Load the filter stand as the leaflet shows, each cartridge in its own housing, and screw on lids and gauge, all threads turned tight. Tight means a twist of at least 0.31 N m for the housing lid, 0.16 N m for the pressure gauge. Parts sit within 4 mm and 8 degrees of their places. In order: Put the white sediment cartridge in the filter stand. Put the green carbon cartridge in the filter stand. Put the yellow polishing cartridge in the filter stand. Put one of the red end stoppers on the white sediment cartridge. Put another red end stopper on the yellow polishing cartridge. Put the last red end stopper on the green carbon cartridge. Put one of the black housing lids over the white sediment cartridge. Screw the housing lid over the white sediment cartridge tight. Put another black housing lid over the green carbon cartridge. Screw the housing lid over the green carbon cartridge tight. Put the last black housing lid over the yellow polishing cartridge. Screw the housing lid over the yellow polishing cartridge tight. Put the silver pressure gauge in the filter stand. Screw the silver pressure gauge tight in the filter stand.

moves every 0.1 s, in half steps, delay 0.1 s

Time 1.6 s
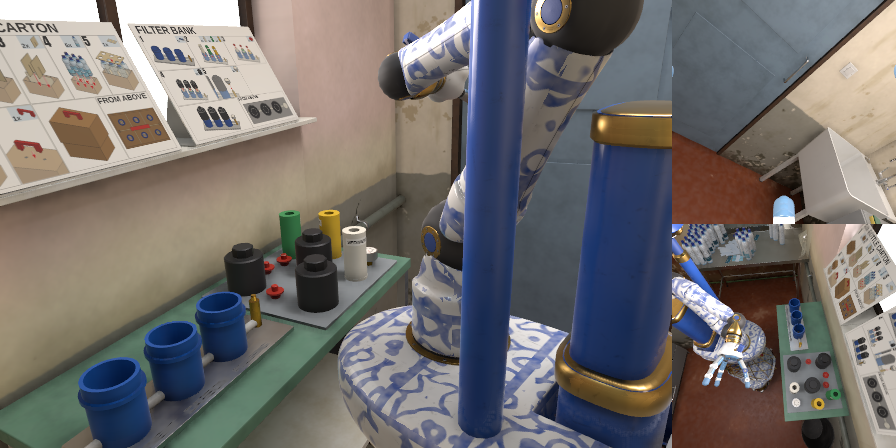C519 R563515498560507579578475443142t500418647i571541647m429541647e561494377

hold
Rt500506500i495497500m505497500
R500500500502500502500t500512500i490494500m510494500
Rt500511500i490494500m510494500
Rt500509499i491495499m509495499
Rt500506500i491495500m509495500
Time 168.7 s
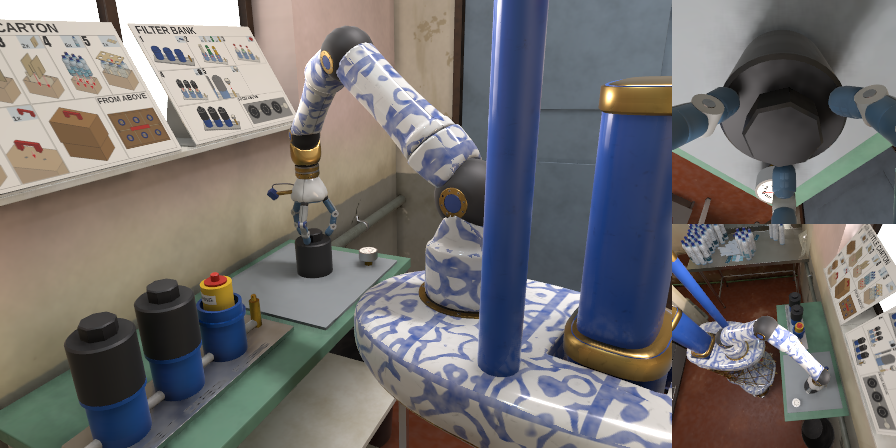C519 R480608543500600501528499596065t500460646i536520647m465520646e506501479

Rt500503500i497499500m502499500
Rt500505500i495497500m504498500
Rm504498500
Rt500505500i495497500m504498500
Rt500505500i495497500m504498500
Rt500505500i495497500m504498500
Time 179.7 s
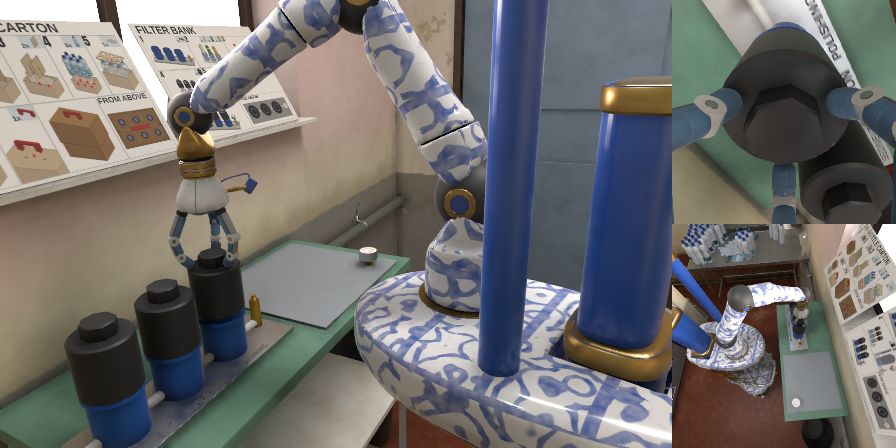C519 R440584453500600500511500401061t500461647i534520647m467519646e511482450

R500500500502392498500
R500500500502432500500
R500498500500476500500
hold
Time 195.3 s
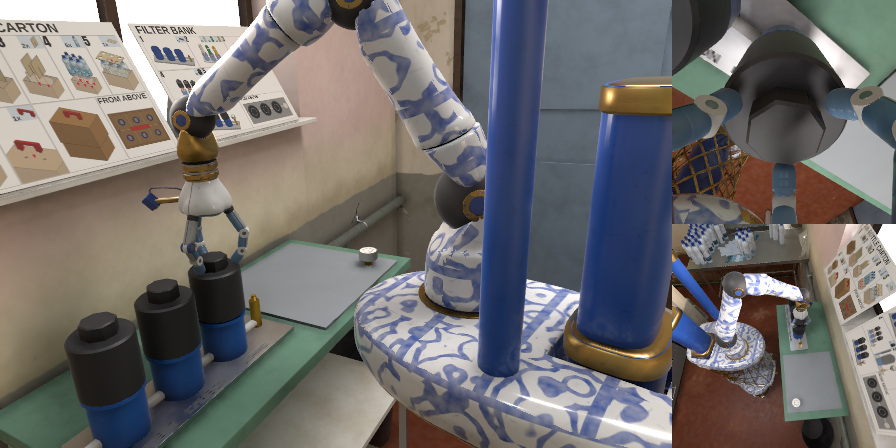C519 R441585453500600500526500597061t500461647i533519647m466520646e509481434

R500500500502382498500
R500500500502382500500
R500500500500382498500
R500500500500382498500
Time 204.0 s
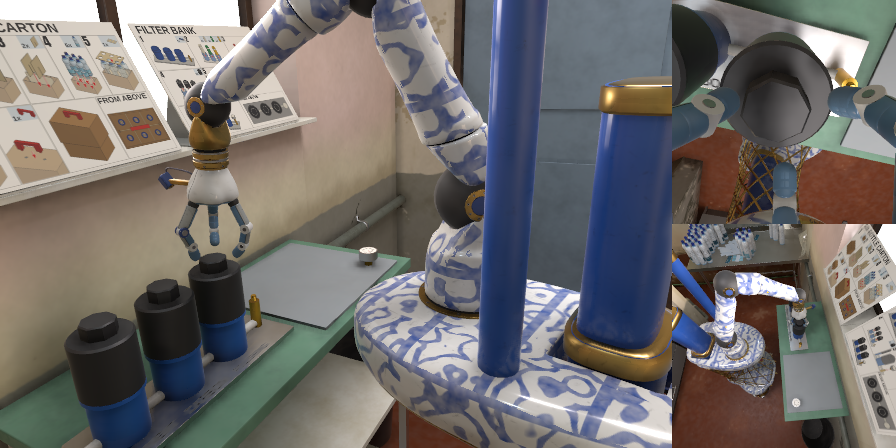C519 R443580455490599502570506571064t500460647i535520647m465521646e517477432

R539496543513494533500m500499500
R544502550518492529500
R549508560522488524500
R557512571525486516500
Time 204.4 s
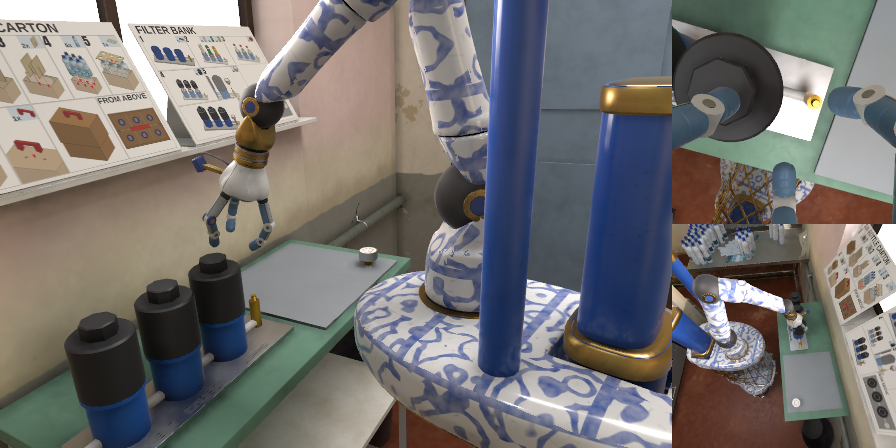C519 R451579465466593511563514576064t500460647i535520647m465520646e533472434

R562514579526486502500
R564518583525484492500
R565520585521482486500
R565522587521482484500
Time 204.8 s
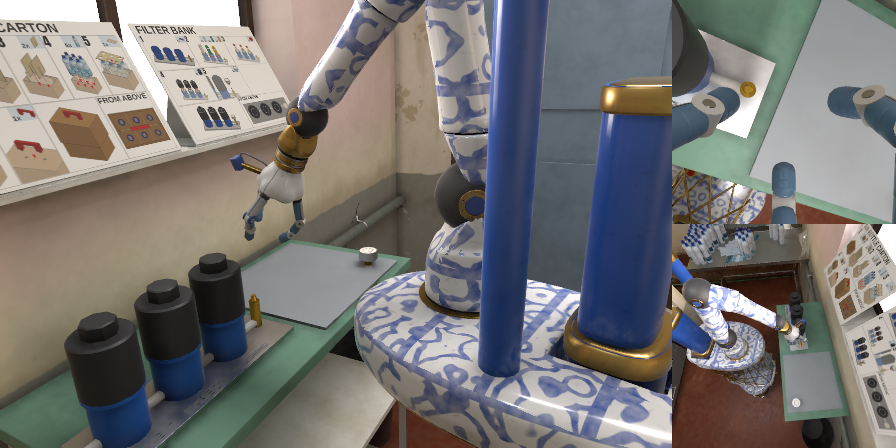C519 R463582481460589523554503584064t500460647i535520647m465520646e539471435

R565522587522482482500
R565522587522482482500
R565522587524480482500
R565524585524480482500
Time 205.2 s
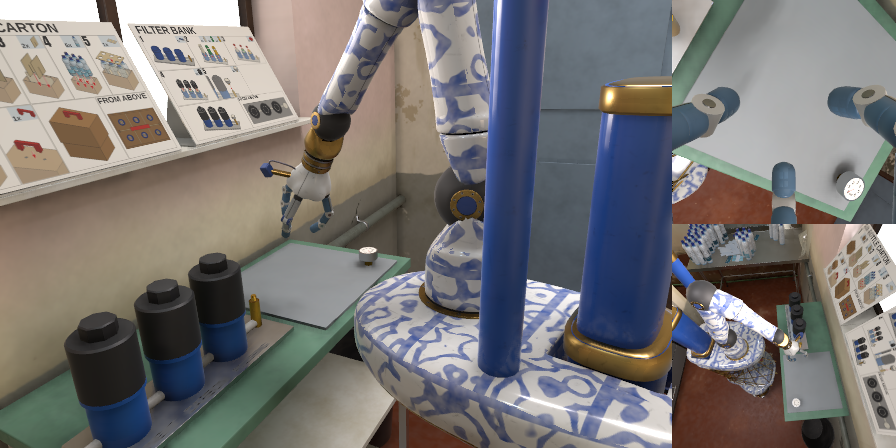C519 R477586500466589531540484590064t500460647i535520647m465520646e537472439

R565524585522482482500
R565524587522482482500
R565524585520482481500
R566526583516482479500
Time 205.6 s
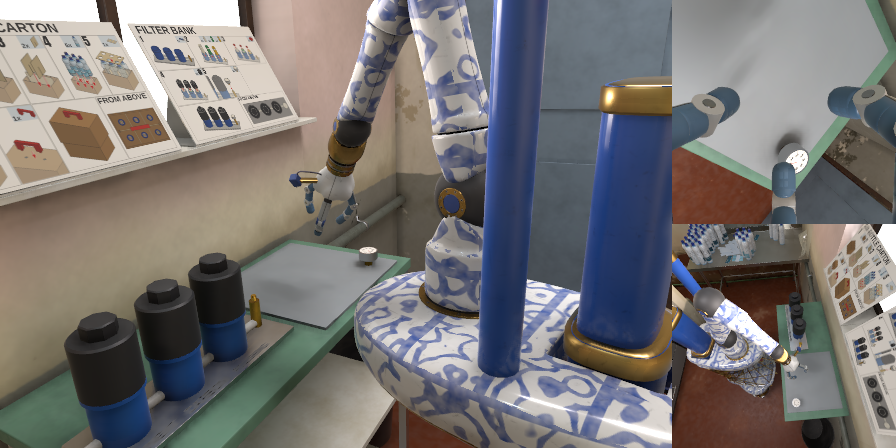C519 R491591519472587541524465591064t500460647i535520647m465520646e536474449

R564530583510484477500
R558532579500486476500
R551532568488486477500
R544534558478488476500
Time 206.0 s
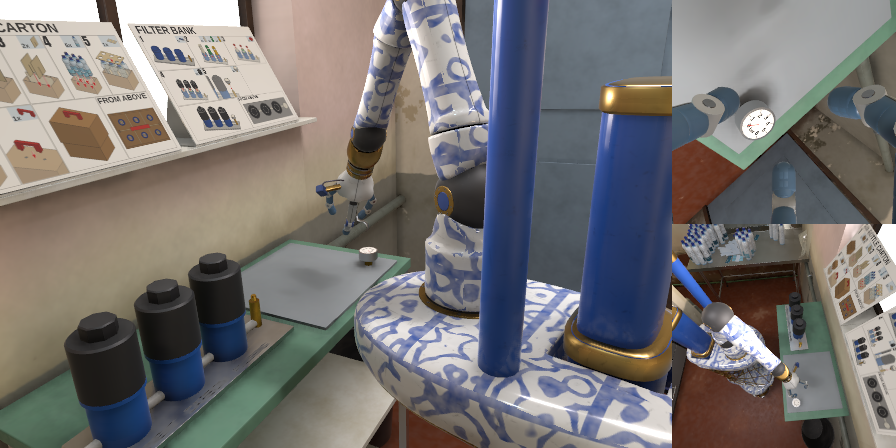C519 R504598536481588543506457590064t500460647i535520647m465520646e536478463

R534534549474492480500
R525534538471494482500e469544558
R520536530469494485500
R512536521469494487500
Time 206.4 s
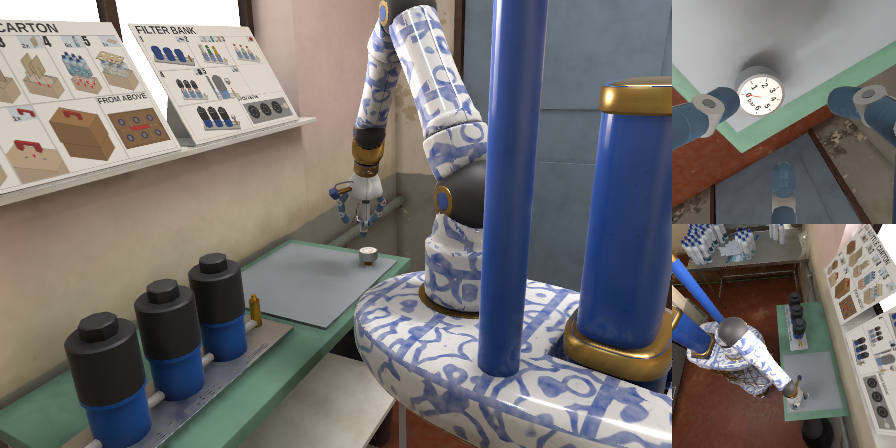C519 R512605547492597524493476597064t500460647i535520647m465520646e531487476

R509534515473496490500
R505530508479498492500
R502528504486498495500
R500524502492500497500
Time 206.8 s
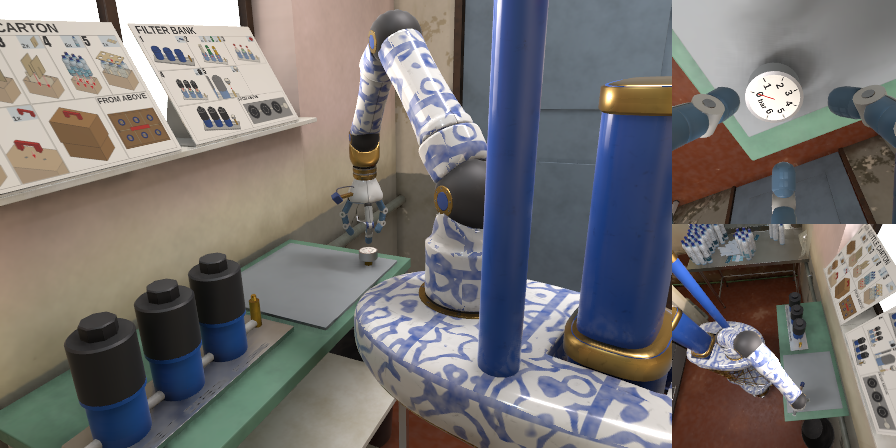C519 R514613549499600503489497599064t500460647i535520647m465520646e528497487

hold
R500502500500500500500
hold
R500500500
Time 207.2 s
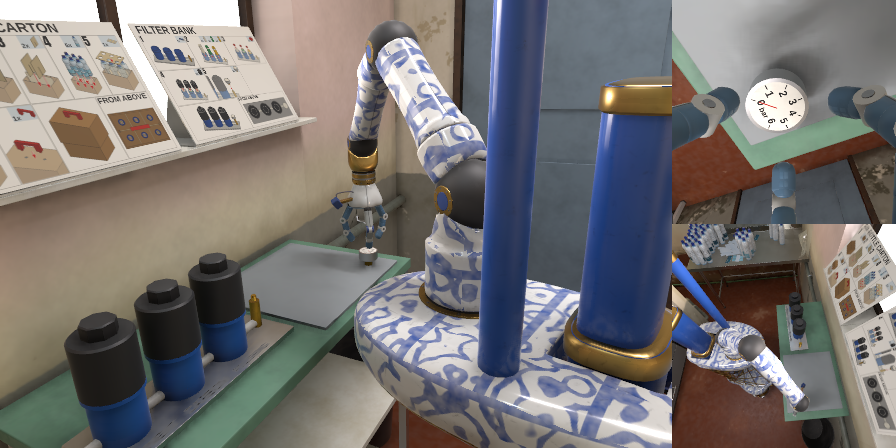C519 R514616550500600500489500599064t500460647i535520647m465520646e527500490

R500506498
R504520496
R506534494
R504538496
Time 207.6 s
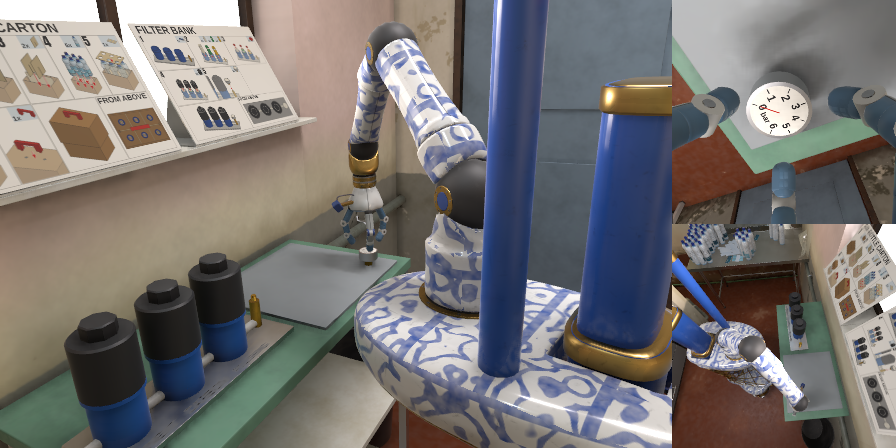C519 R515619549500600500489500599064t500460647i535520647m465520646e527500490

R502534498
R500524500
R500518500
hold
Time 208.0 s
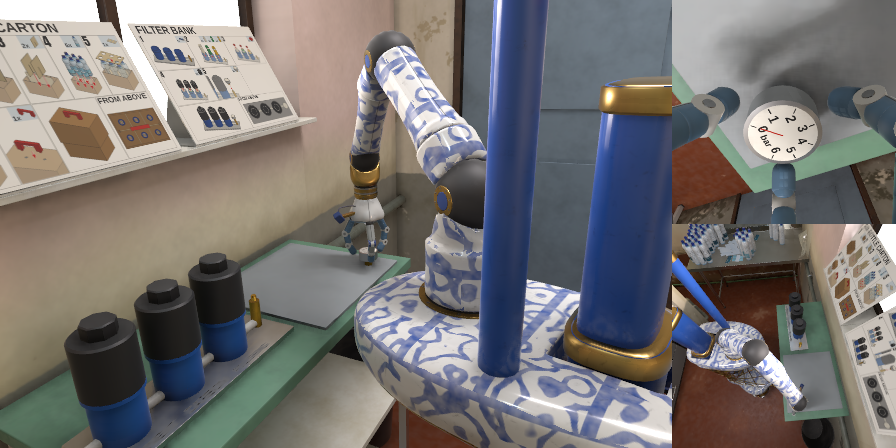C519 R515625549500600500489500599064t500460647i535520647m465520646e526504493

hold
hold
Rt500505500i495498500m504498500
Ri495497500
Rt500505500i495497500m504498500
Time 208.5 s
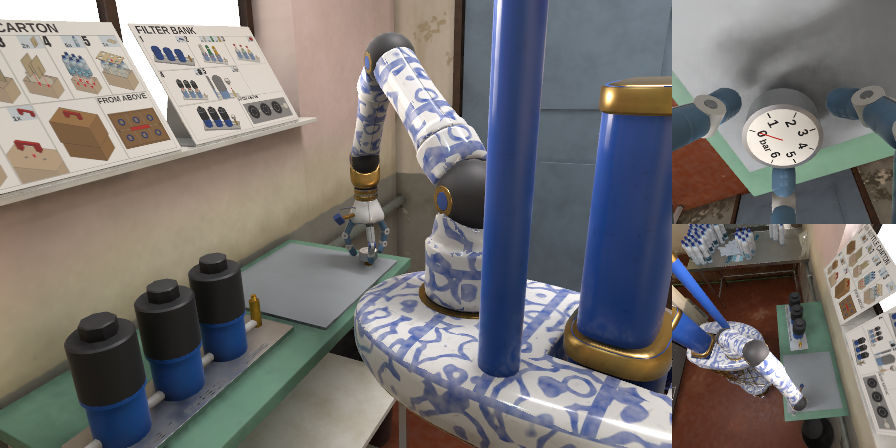C519 R515626549500600500489500599060t500462647i533519647m467519646e526504494

Rt500505500i495497500m504498500
Rt500505500i495497500m504498500
Rt500505500i495497500m504498500
Rt500501500i495497500m504498500
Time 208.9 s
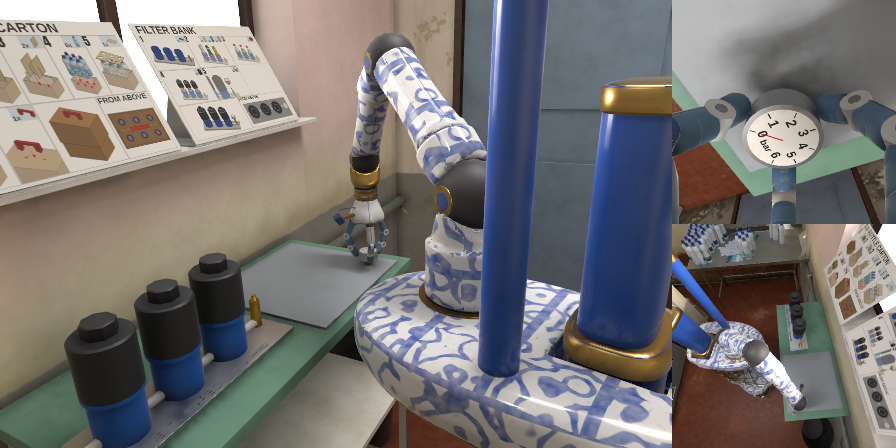C519 R515626549500600500489500599048t500468647i527516647m472516646e526504493

Ri499500499m504498500
Rt500507498i492495497m506496498
Rt500515495i483490492m515491494
Rt500522491i474485487m523487488
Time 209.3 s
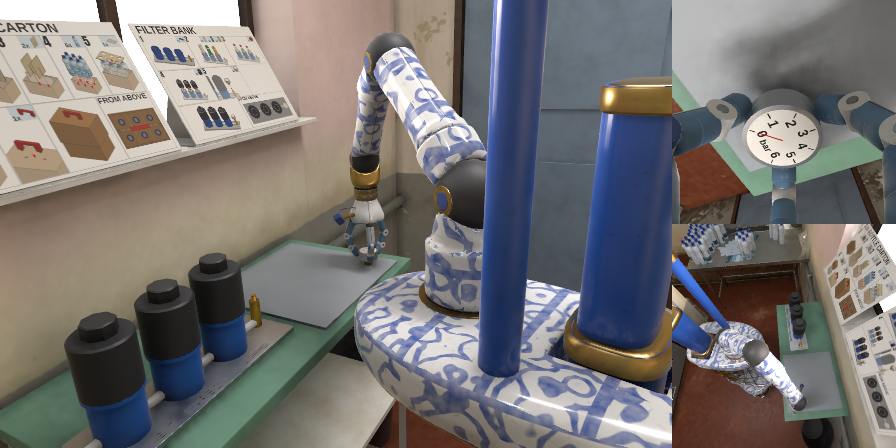C519 R515626549500600500489500599045t500469647i526515647m473515647e526504493

Rm524486488
R500494500t500520492
R500482500
R496468496500496500500
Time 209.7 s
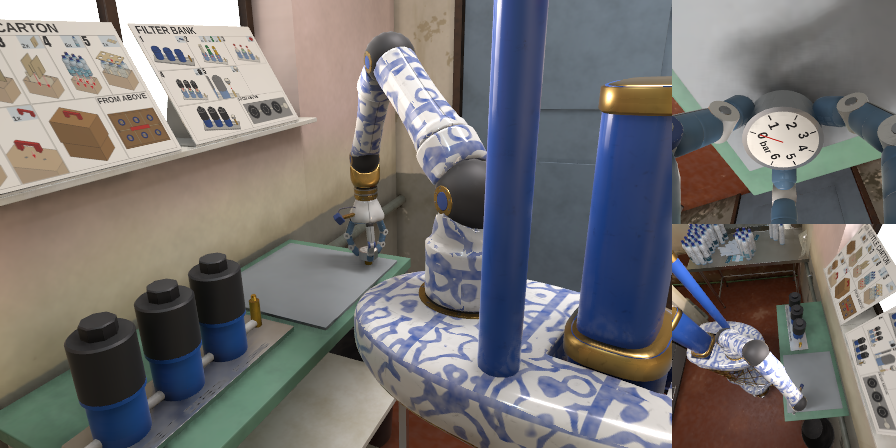C519 R515625549500600500489500599043t500470646i525515646m474515646e526504493

R489456485500486500500
R476452470500472500500
R458454450500458500500
R443458435498442498500
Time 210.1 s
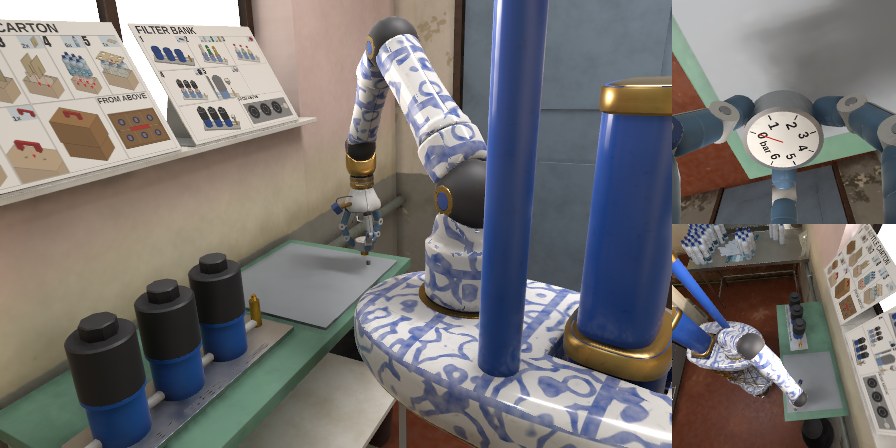C519 R512616544500600500474499597043t500470646i525515646m474515646e527498488

R432460422498424498500
R425464414498410500500
R425468412498402500500
R423470412498398500500
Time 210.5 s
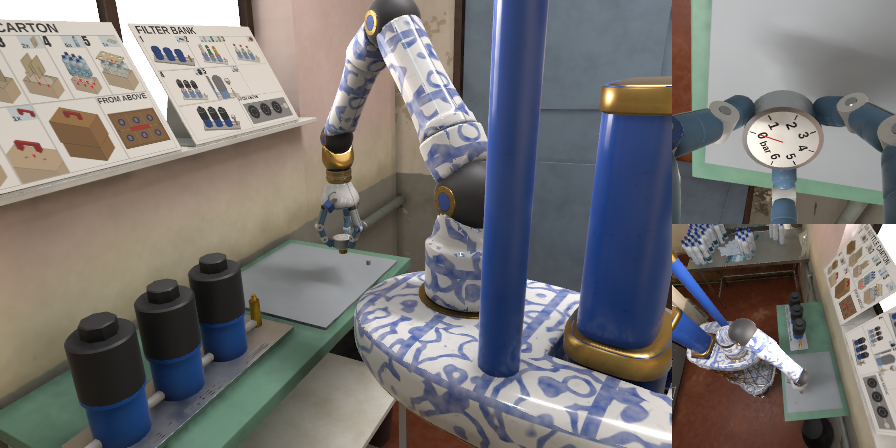C519 R497608527500600500424500565043t500470646i525515646m474515646e526489478

R425472412498396500500i476484487
R427472414498396500500
R427472414498396500500
R425474414500396500500
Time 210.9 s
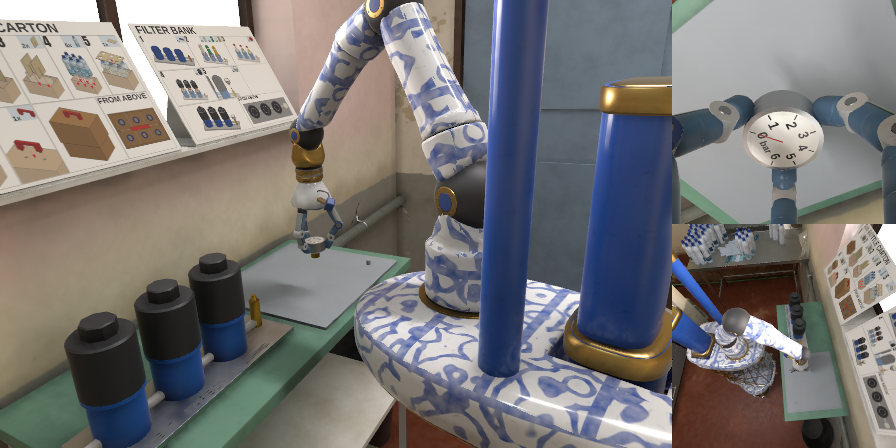C519 R481602508500600500400500493043t500470646i525515646m474515646e526484469

R423474410500398500500
R423474410498406500500
R426474416498420500500
R436478425498434500500
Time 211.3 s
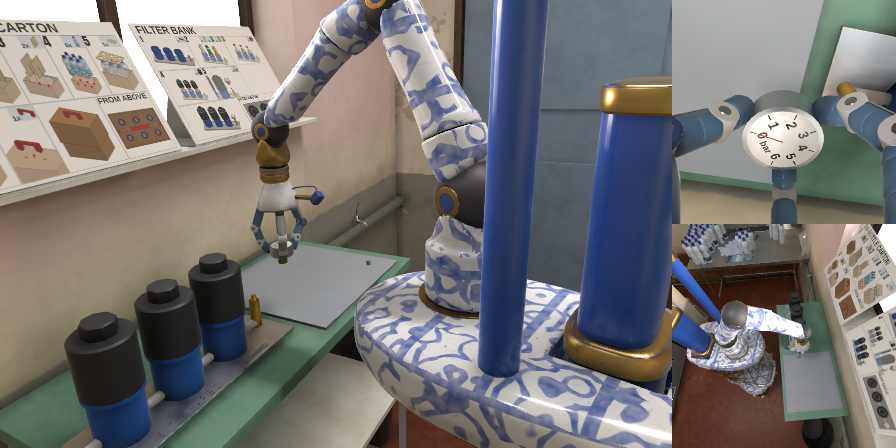C519 R467597491500600500425500433043t500470646i525515646m474515646e523482464

R445484435500450500500
R458492450500464500500
R471502466498478500500
R483508481498490502500
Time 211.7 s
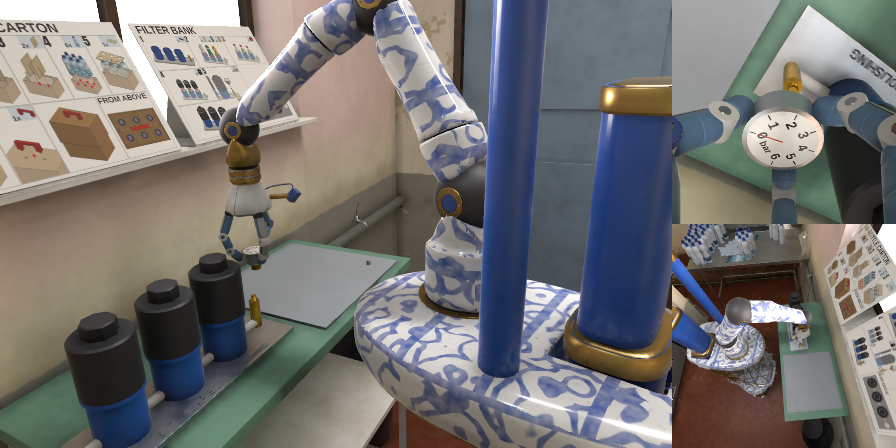C519 R454594476500600500459500409043t500470646i525515646m474515646e519483462

R494506494500496502500
hold
R500500500i477484488
hold
R500504500
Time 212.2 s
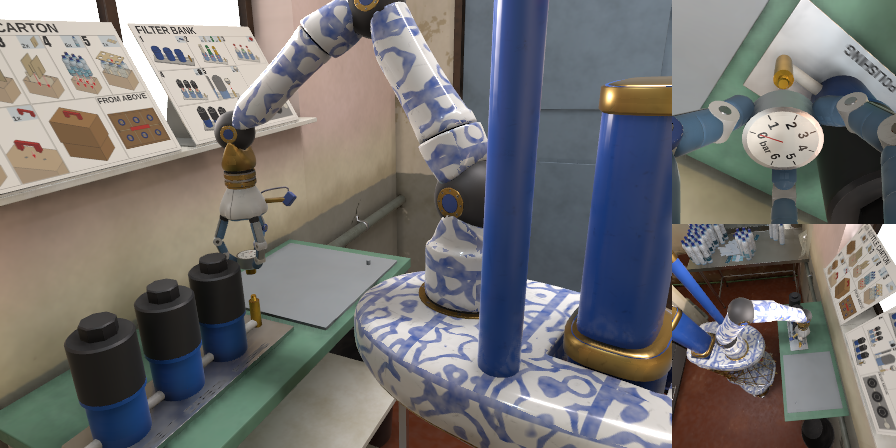C519 R453595475500600500462500407043t500470646i525515646m474515646e517484462

R500520500
R498534500
R498540500
R500540500
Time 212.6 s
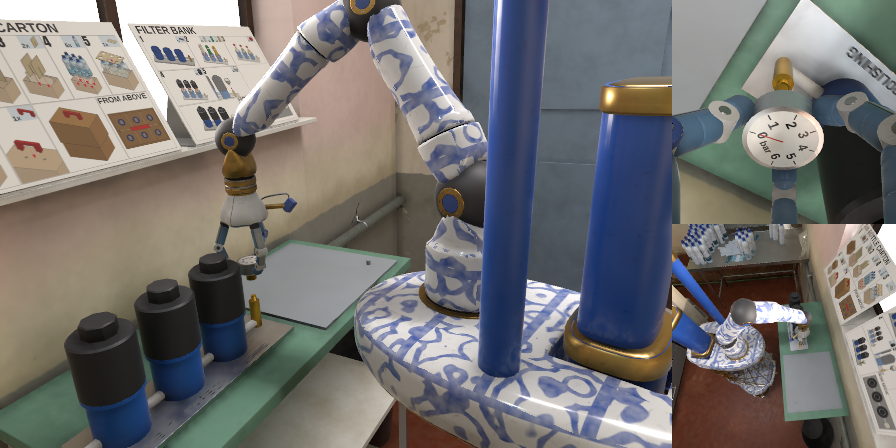C519 R453599475500600500462500407043t500470646i525514646m474515646e515485464

R500536500
R500530500
R500522500
R502516500500506500500
